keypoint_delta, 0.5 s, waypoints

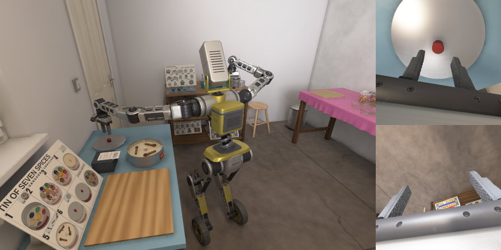R 337 430 1595, 0 100 0, -100 0 7, 110. L -583 619 1212, 0 100 0, -82 0 57, 50. Base. Camera 1508, -2 43 90, 100 4 0

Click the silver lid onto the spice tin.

R500500500 L500563500499500499498500499 B500500500
